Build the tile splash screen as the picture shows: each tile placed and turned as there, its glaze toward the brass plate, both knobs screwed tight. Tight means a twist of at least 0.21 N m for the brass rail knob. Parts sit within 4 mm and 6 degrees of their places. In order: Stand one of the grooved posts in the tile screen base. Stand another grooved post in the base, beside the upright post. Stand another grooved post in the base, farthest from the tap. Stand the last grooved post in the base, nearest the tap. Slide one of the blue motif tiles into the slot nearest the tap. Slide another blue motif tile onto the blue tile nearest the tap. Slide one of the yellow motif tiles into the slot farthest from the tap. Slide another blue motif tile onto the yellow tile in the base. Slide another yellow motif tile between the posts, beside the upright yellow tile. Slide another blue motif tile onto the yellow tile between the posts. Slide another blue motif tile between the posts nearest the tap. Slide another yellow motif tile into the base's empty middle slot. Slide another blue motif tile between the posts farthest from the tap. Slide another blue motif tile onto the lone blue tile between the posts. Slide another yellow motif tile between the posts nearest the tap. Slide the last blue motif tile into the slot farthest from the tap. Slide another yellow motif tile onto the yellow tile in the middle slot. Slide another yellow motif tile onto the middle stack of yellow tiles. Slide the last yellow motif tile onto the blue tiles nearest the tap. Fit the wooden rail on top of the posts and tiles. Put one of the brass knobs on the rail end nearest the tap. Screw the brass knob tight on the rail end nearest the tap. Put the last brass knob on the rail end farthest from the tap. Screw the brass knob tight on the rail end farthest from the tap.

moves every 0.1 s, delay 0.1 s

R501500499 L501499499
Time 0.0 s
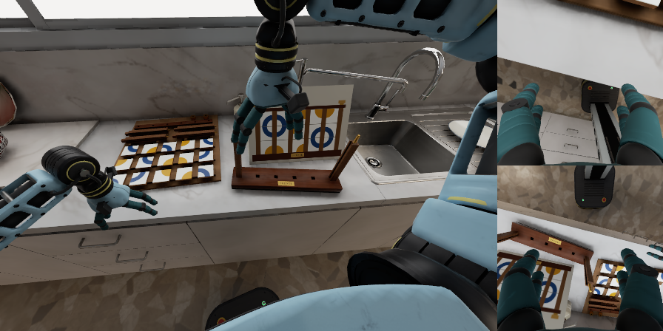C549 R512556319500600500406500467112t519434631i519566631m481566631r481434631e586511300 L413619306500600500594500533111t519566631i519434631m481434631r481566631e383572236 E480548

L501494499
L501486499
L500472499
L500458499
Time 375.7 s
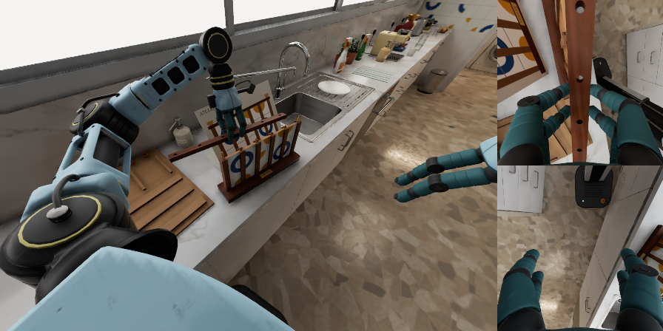C549 R579556278500600500415500553112t519434631i519566631m481566631r481434631e610511208 L491581353513597480547476415021t518518630i519481630m481481630r481518630e427556327 E532549

L570508513514493510500e567481513
L557512514513493509500
L539515514511495507500
L523515514508496505500
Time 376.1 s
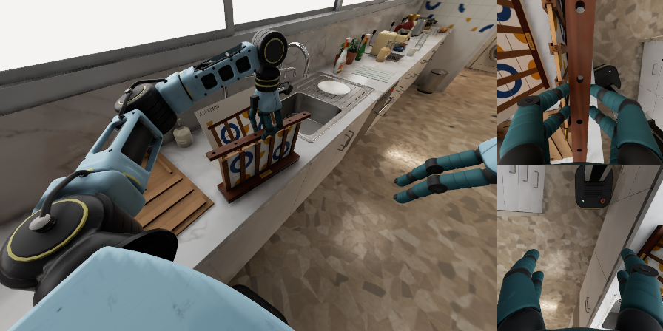C549 R579557278500600500415500553112t519434631i519566631m481566631r481434631e609511208 L518583358501600495556495417021t518518630i519481630m481481630r481518630e449550332 E532549

L511512510
L503507506503499501500
hold
hold
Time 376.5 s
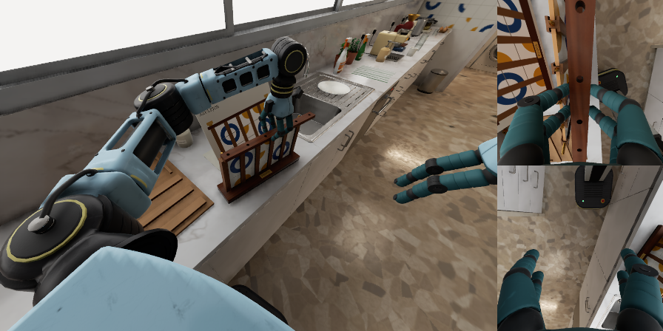C549 R579557277500600500415500553112t519434631i519566631m481566631r481434631e609511208 L524587362497600501558503419021t518518630i519481630m481481630r481518630e456550332 E532549

L499499499
hold
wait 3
L498499499
L497499499
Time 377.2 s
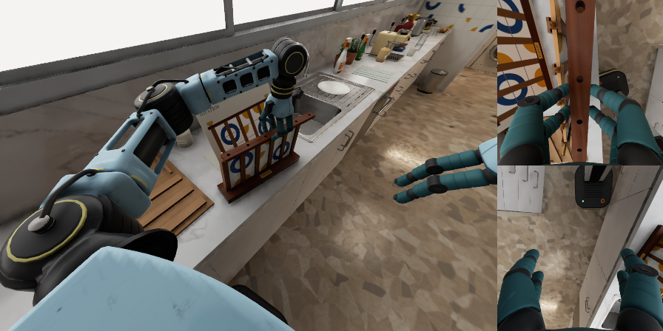C549 R579557278500600500415500553112t519434631i519566631m481566631r481434631e609511208 L524587362497600502558504419021t518518630i519481630m481481630r481518630e456550332 E532549

hold
hold
hold
L494500506
L489501513500500499500
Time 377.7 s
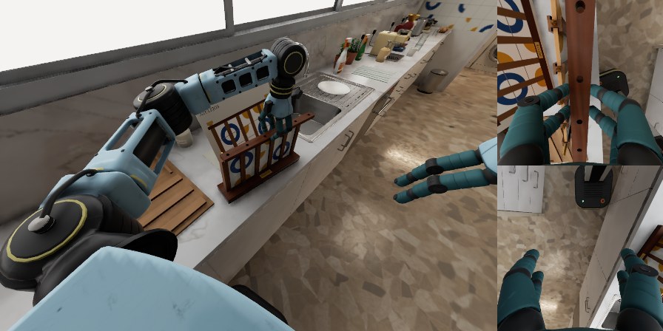C549 R579557278500600500415500553112t519434631i519566631m481566631r481434631e609511208 L523587362497600502558504419021t518518630i519481630m481481630r481518630e456550332 E532549

L485502517
L484503518
L486504515t500476489m500539475r500463478
L490503511
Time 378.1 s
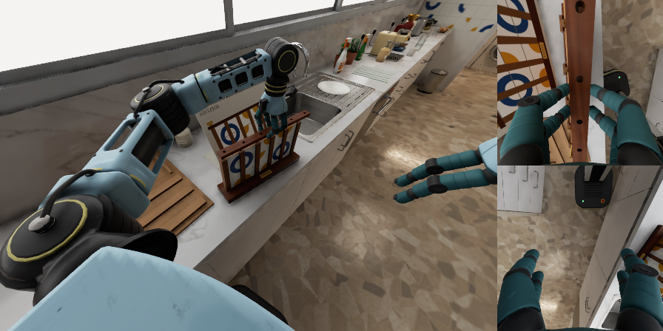C549 R579557278500600500415500553112t519434631i519566631m481566631r481434631e609511208 L520588367497600502558503419021t518518630i519481630m481481630r481518630e454550332 E532549

L494502506
hold
hold
hold
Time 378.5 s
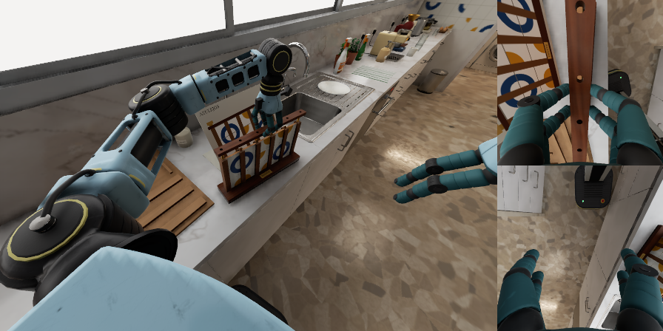C549 R579557278500600500415500553112t519434631i519566631m481566631r481434631e609511208 L518589370498600502558503419021t518518630i519481630m481481630r481518630e453551332 E532549

L499499499
L499500499
L499501499
L499503499
L499504499
L499505499
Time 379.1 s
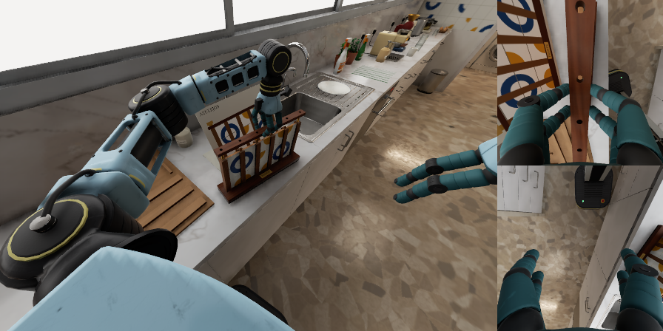C549 R579557278500600500415500553112t519434631i519566631m481566631r481434631e609511208 L517590370498600502558503419021t518518630i519481630m481481630r481518630e453551332 E532549

L499506499
L499507499
L499507499
L500507498
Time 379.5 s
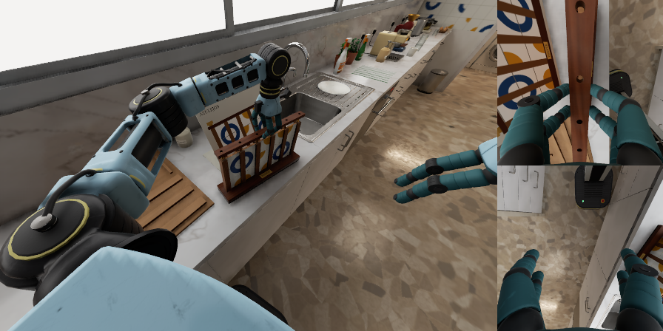C549 R579557278500600500415500553112t519434631i519566631m481566631r481434631e609511208 L517592370497600502558503419021t518518630i519481630m481481630r481518630e453552332 E532549

L500507498
L500507498
L499507499
L499506499
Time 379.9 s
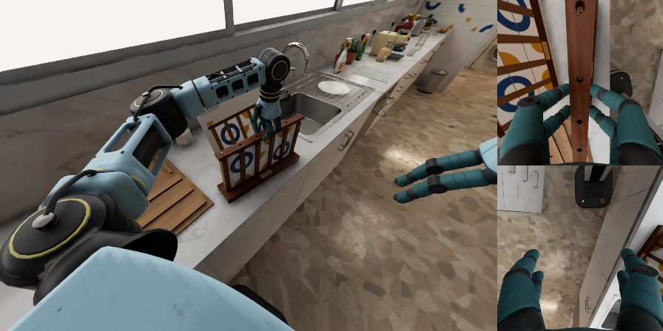C549 R579557278500600500415500553112t519434631i519566631m481566631r481434631e609511208 L517595370497600502558503419021t518518630i519481630m481481630r481518630e452553332 E532549

L499507499
L499507498
L499507498
hold
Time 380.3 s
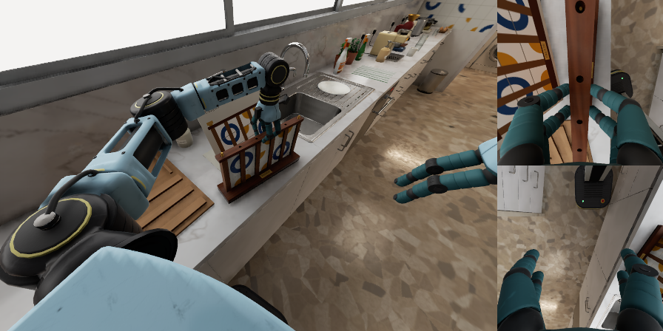C549 R579557278500600500415500553112t519434631i519566631m481566631r481434631e609511208 L517597370497600502558503419021t518518630i519481630m481481630r481518630e452554332 E532549

hold
L499499499
hold
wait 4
Lt500483493i500530484m500530484r500473486
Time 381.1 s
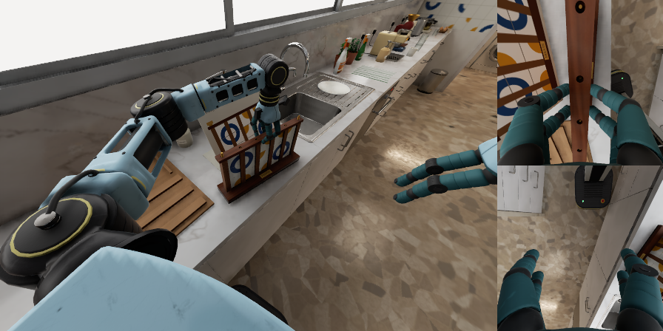C549 R579557278500600500415500553112t519434631i519566631m481566631r481434631e609511208 L517598370497600502558503419021t518518630i519481630m481481630r481518630e452554332 E532549

Lt500495499i500509497m500509497r500492498
Lt500501500i500499500m500499500r500501500
Lt500503500i500497500m500497500r500503500
L500500498t500505500i500495500m500495500r500505500
Lt500510500i500491500m500491500r500510500
hold
Lt500505500r500506500
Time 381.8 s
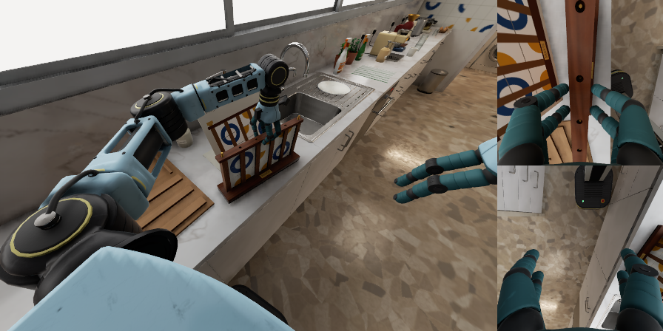C549 R579557278500600500415500553112t519434631i519566631m481566631r481434631e609511208 L517598370498600502558503419033t518525630i519475631m481475631r481524630e452554332 E532549

hold
Lt500500501
L499498499r500500501
L499495499
L499489499
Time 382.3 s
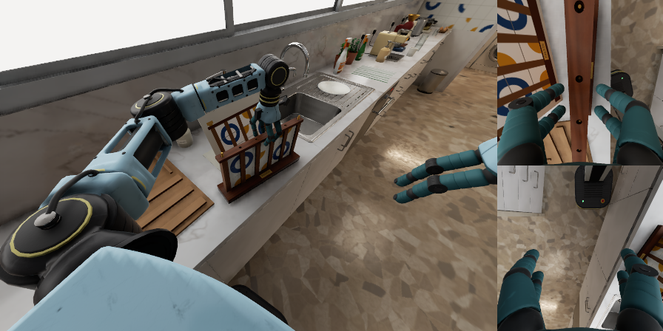C549 R579557278500600500415500553112t519434631i519566631m481566631r481434631e609511208 L517598370498600502558503419044t518530631i519470631m481470631r481530631e452554332 E532549

L499481499
L500475499
L499473499499500500500
L500474499
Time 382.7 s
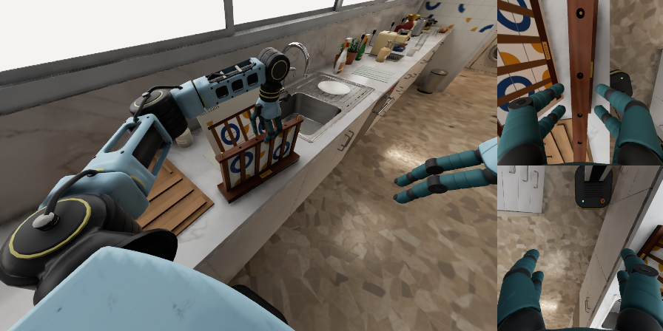C549 R579557278500600500415500553112t519434631i519566631m481566631r481434631e609511208 L517593370498600502558503419044t518530631i519470631m481470631r481530631e452553332 E532549

L499482498
hold
hold
hold
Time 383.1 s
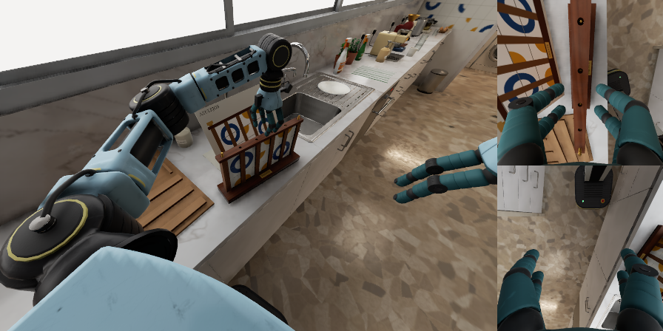C549 R579557278500600500415500553112t519434631i519566631m481566631r481434631e609511208 L517587370498600501558502419044t518530631i519470631m481470631r481530631e454550333 E532549

L500499499
hold
Lt500499500i500501501m500501501r500498500
L491499498499504499500t500497499i500504500m500504500r500495499
L478499497497511498500t500493498i500510498m500510498r500489497
L461498494495520497500t500499500i500501500m500501500r500500499
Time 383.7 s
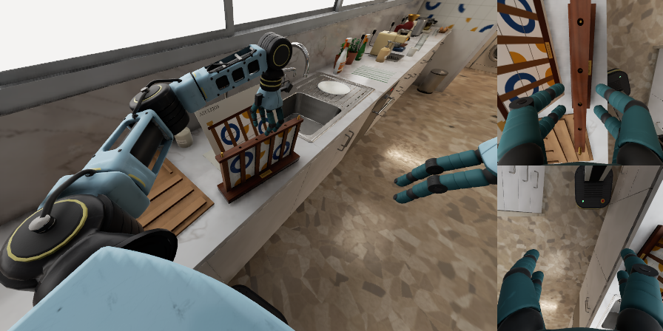C549 R579557278500600500415500553112t519434631i519566631m481566631r481434631e609511208 L517586370498600501558502418042t518529631i519471631m481471631r481529631e453550332 E532549

L445497491494529495500t500502501r500503501
L430498487494536495500
L418502485494542496500r500503501
L411507485493547498500e433502476
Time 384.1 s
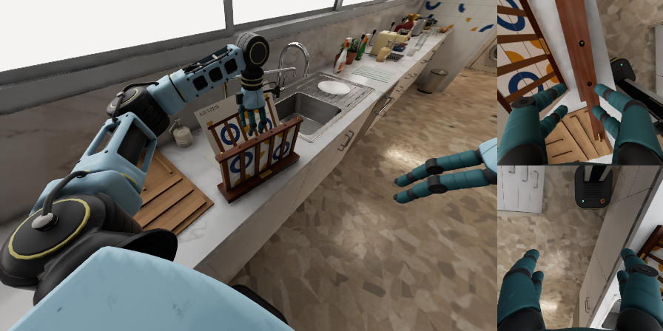C549 R579557277500600500415500553112t519434631i519566631m481566631r481434631e609511208 L503586368502600496534496406039t518528631i519473631m481473631r481527631e439552331 E532549

L408513487492551501500i500499500m500499500
L408519491490553505500
L410525494489554509500
L413529499488555513500
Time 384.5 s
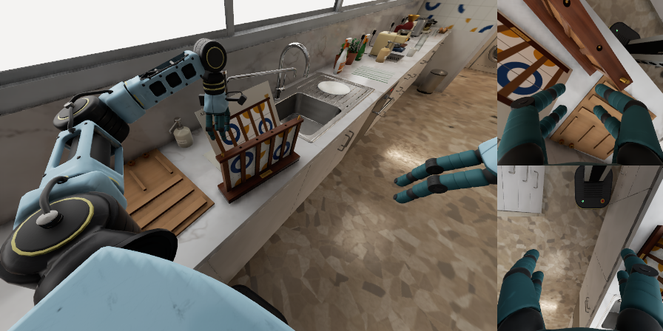C549 R579557278500600500415500553112t519434631i519566631m481566631r481434631e610511208 L475589365498599489482489402040t518529631i519472631m481472631r481529631e419553323 E532549

L416532502487555516500
L421533506486555519500
L426533508484553521500
L431532511483552522500
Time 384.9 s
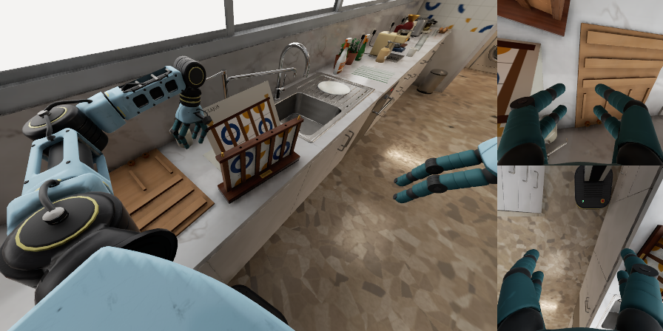C549 R579557278500600500415500553112t519434631i519566631m481566631r481434631e610511208 L448599365476596484434472431041t518529631i519472631m481472631r481529631e411554317 E532549

L435531513482551523500
L438530515481551524500
L441529516480550524500
L444527517479550524500
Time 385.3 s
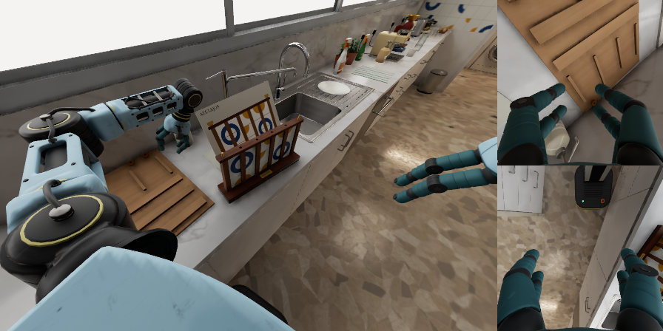C549 R579557278500600500415500553112t519434631i519566631m481566631r481434631e610511208 L426609370447584489418445482041t518529631i519471631m481472631r481529631e409556315 E532549

L446526518478549524500
L448524520476550524500
L449522521474550524500
L451520522472550523500
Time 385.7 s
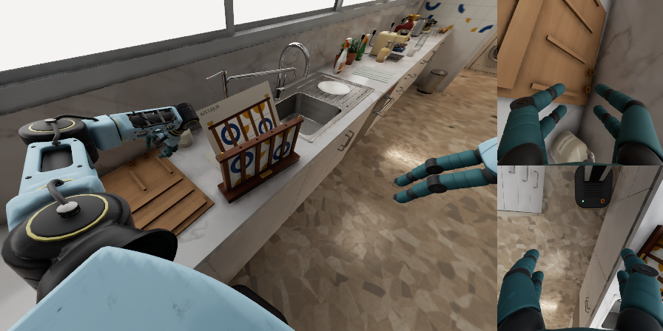C549 R579557278500600500415500553112t519434631i519566631m481566631r481434631e610511208 L408618376426567505439429537041t518529631i519471631m481472631r481529631e407558313 E532549

L452518522470550522500
L453516523469550521500
L455514523467550520500
L457513523466549518500
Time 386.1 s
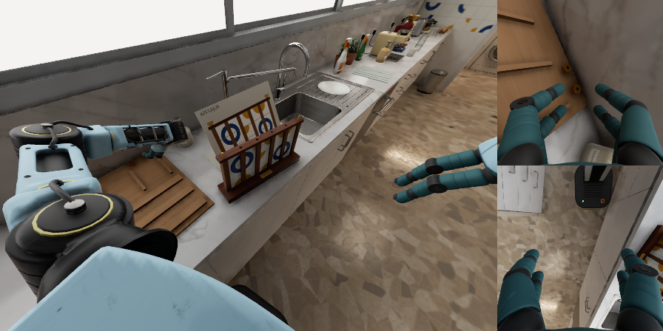C549 R579557278500600500415500553112t519434631i519566631m481566631r481434631e610511208 L393624384420553528487440579041t518529631i519471631m481472631r481529631e404558310 E532549

L460511523465548516500
L465509521467544514500
L471508517471539511500
L478507512477531508500
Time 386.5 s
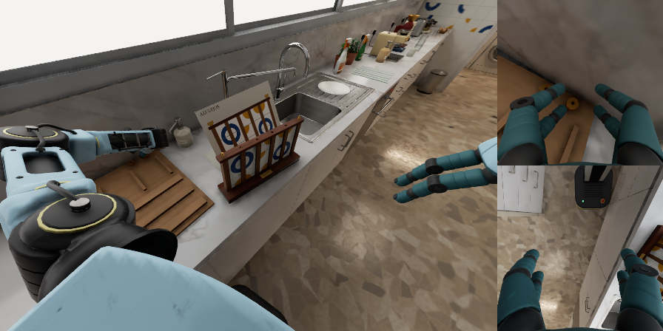C549 R579557278500600500415500553112t519434631i519566631m481566631r481434631e610511208 L380628393430554547540475588041t518529631i519471631m481472631r481529631e400556305 E532549

L486508508482524505500
L492506505488516503500
hold
hold
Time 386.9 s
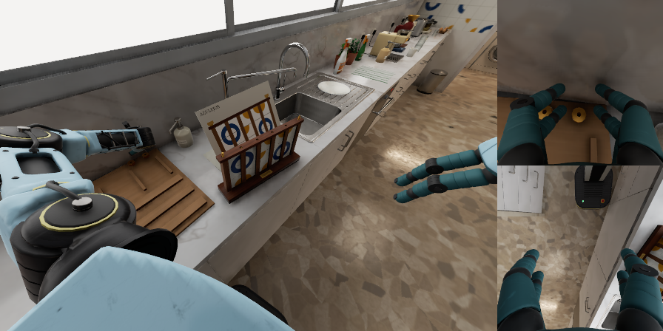C549 R579557278500600500415500553112t519434631i519566631m481566631r481434631e610511208 L375631397441561553565498576041t518529631i519471631m481472631r481529631e399556304 E532549

L500499499500502500500
hold
hold
hold
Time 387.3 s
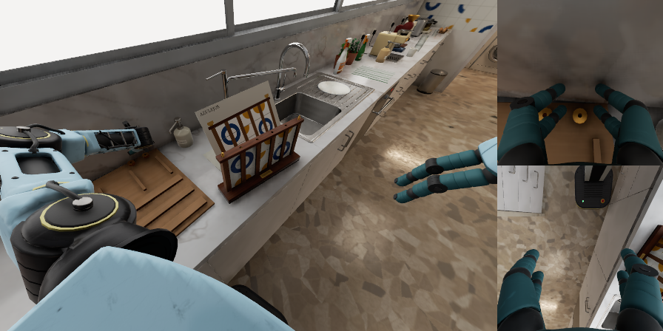C549 R579557278500600500415500553112t519434631i519566631m481566631r481434631e610511208 L374632397442562554568500573041t518529631i519471631m481472631r481529631e399555304 E532549

hold
hold
hold
L502499498
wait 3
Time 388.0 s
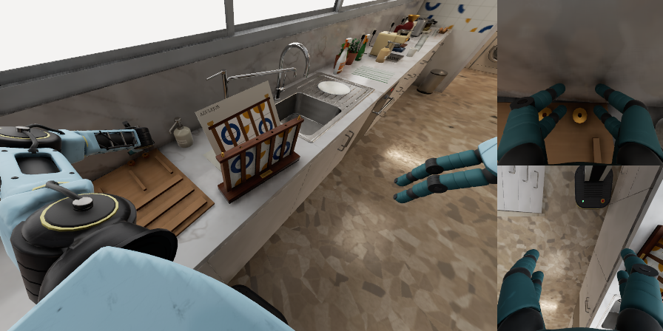C549 R579557278500600500415500553112t519434631i519566631m481566631r481434631e610511208 L375632397443562554568500573041t518529631i519471631m481472631r481529631e399555303 E532549

L500500499
L501506498
L501514498
L501521498
L501525498
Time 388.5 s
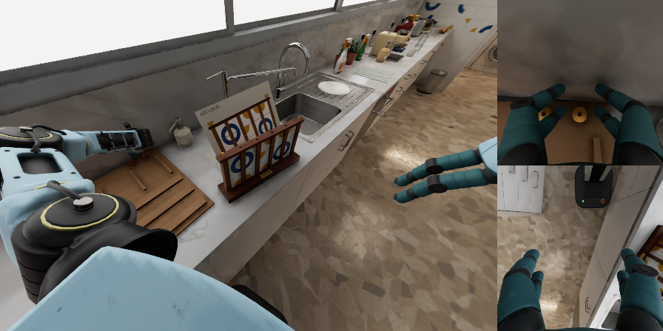C549 R579557278500600500415500553112t519434631i519566631m481566631r481434631e610511208 L375634397443562554568500573041t518529631i519471631m481472631r481529631e399556304 E532549

L501523498
L501518498
L501511498
hold
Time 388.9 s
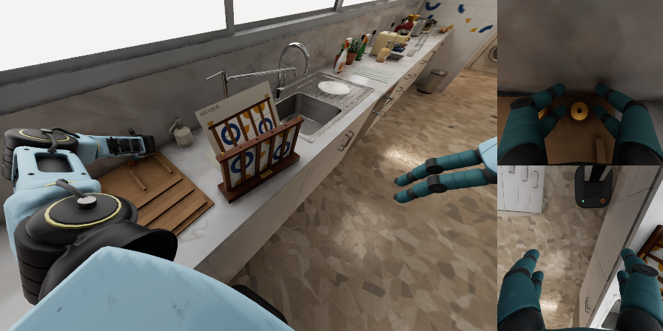C549 R579557278500600500415500553112t519434631i519566631m481566631r481434631e610511208 L375641397443562554568500573041t518529631i519471631m481472631r481529631e402559307 E532549

hold
hold
hold
Lt500489500i500511500m500510500r500489500
Lt500492498i500511498m500511498r500488497
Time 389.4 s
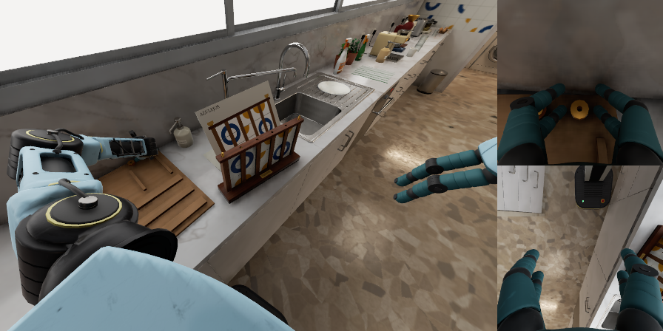C549 R579557278500600500415500553112t519434631i519566631m481566631r481434631e610511208 L375643397443562554568500573041t518529631i519471631m481472631r481529631e402560308 E532549

Lt500496500i500503500m500504500r500496500
Lt500498500i500503500m500501500r500497500
Lt500488497i500516495m500518494r500482494
Lt500477490i500532484m500533484r500467483
